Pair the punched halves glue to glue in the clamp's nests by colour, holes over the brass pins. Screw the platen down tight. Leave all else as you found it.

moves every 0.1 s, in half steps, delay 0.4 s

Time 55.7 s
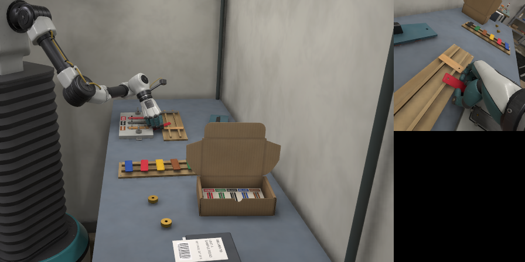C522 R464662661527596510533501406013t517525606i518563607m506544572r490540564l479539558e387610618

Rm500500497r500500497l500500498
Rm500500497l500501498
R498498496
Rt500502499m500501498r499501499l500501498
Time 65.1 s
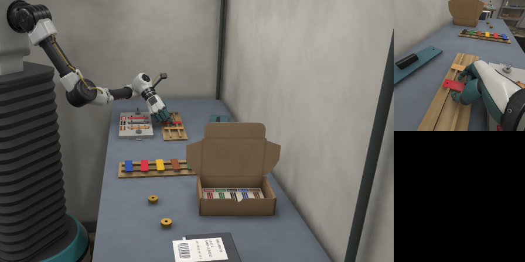C522 R475657670557582506514497401023t515520624i515573625m506543574r490540566l478539560e384617635

Ri500489500
Rt499504499i500497499m500500499r500500499l501500499
Rt499508498i501494498m500500497r500500497l501500497
Ri501493498
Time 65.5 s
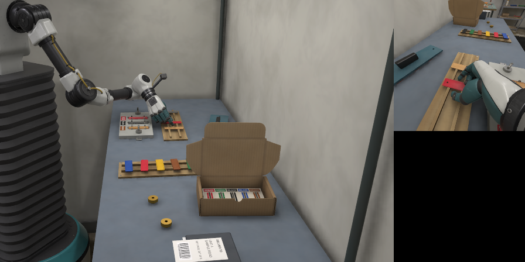C522 R475658670558582506515497401020t516522624i515571625m506543574r490540566l478539560e384617636

Ri501494499m500500497r500500497l501500497
Ri501494499m500500497r500500497l501500497
Rt499509498i501493498m500500497r500500497
Rt498509498m500500497r500500497l500500498
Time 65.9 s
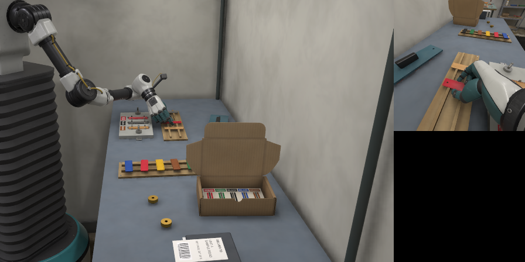C522 R475658670557582506515497401011t517528624i515564625m507544572r490540564l479539557e384617636

Rm500500497r500500497l500500498
hold
R492492498t498508498i500495499m500500497r500501498l500501498
R487474501t498507498l500501499
R467464507t499505499i500497499m500501498r499502500l500501500
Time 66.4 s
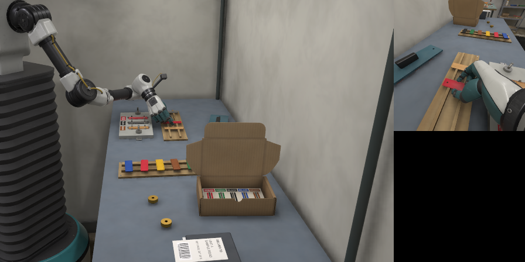C522 R475658670557582506515497401011t517528624i516564625m507544569r490540561l479539554e384617636

R439470518t501503499i501497499m500500501l500501501
R415484524m500500502r499501501l500500502
R404492528501500497500m500500503r500500501
R401494527r500500501
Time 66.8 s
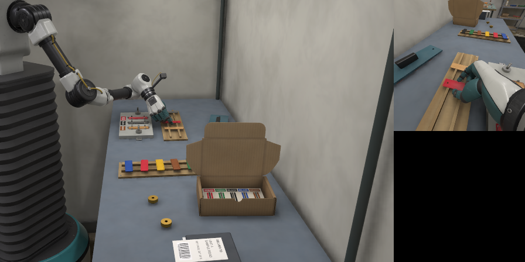C522 R474656670557582506514497401011t515528624i515565625m507544565r491540558l479540552e384617635

R401498527
R405498527
R409498525499502498500
R426498520
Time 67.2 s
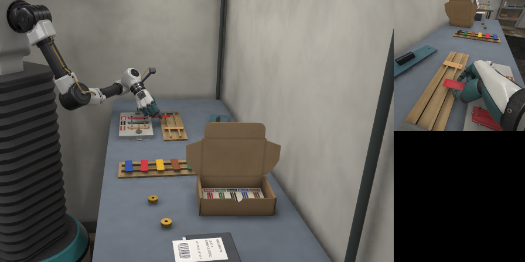C522 R459652675558581506515497401012t516528624i516566625m507544567r490542559l478540554e376622634

R457498512
R483500502
hold
R499500498
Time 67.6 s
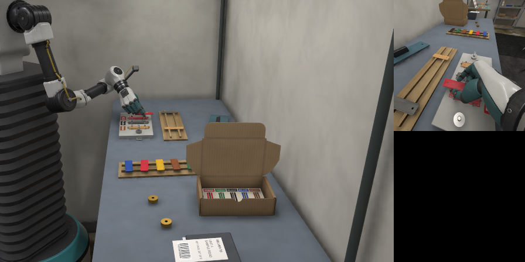C522 R438652681559581506514497401012t516528624i516566625m507544567r490541560l478540554e356629640

hold
Rt502504500r500500501
hold
hold
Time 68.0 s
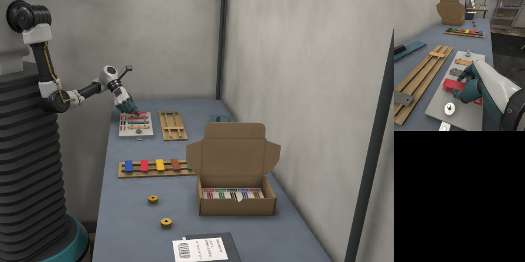C522 R435652682559581506514497401012t516528624i516566625m507544567r490541560l478540554e355629641

hold
hold
hold
hold
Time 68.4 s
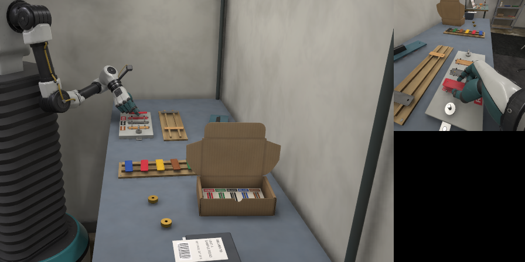C522 R435652682559581506514497401012t517528624i516566625m507544567r490541560l478540554e355629641

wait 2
R497508499500496500500
R497518499500492500500
R496520497
R496514497t500503499
R497508499t500501500i500499500
Rt500499500i500501500
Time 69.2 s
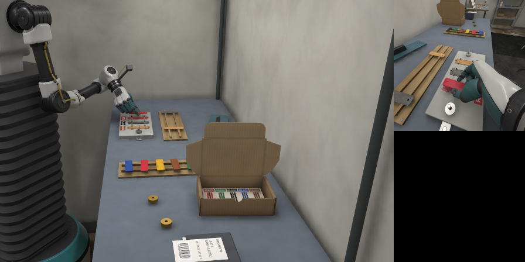C522 R435652682559581506514497401012t518528625i516566625m507544568r490541561l478540554e354629641

Rt500497500i500503500
Rt500496500i500503500
hold
Rt499496500i500501500
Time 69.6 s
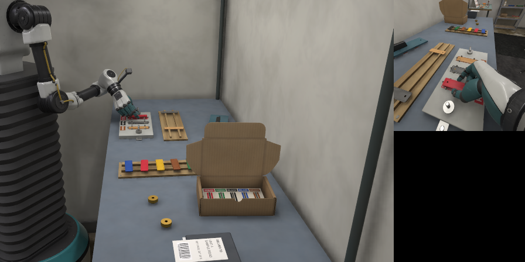C522 R435656682559581508517497401012t518528625i515566625m507544568r490541561l478540554e353629640

Ri500499500
Rt499497500i500499500
hold
Rt499497501
